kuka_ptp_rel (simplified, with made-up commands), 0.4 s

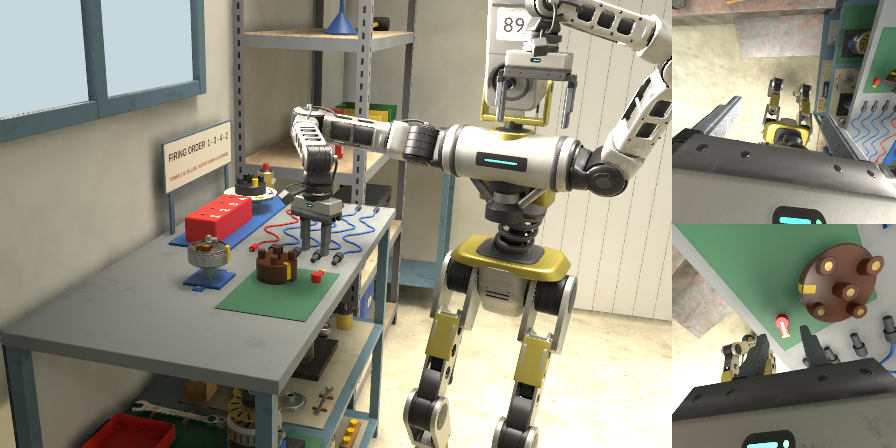R joints 115 74 -117 117 -86 84 48, 371 -331 935, 0 0 -100, -12 -99 0, 44. L joints 157 26 -112 87 148 -106 57, 323 110 1272, 0 0 -100, 0 -100 0, 110. Torso joints 383. Base. Camera 1586 424 1455, -82 -48 -31, -51 86 3

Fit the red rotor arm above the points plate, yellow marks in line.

R: PTP_REL {A1 -2.64, A2 -0.35, A3 -0.98, A4 1.04, A5 -2.53, A6 -2.91, A7 -0.28}
